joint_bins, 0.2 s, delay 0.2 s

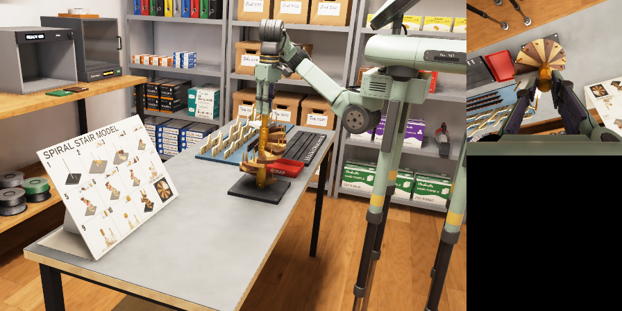R joints 13 119 -63 105 -54 105 -66, 480 300 299, 0 0 -100, 18 98 0, 26. Torso joints 608. Base. Camera -67 1512 604, 45 -83 -34, -87 -49 4

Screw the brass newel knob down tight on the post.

127 127 128 127 127 129 209 1 128 128 128 128
